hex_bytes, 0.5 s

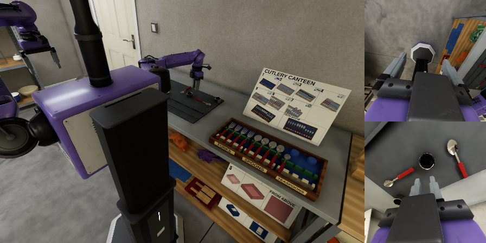R 109 547 1128, 0 100 -1, -47 1 88, 25. L -619 304 788, 0 100 0, 67 0 74, 94. Base. Camera 1486, 2 60 80, 100 -3 0

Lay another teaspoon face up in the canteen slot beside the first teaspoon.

7BCC4487D8008033DDBCB800800800800800800000800800800
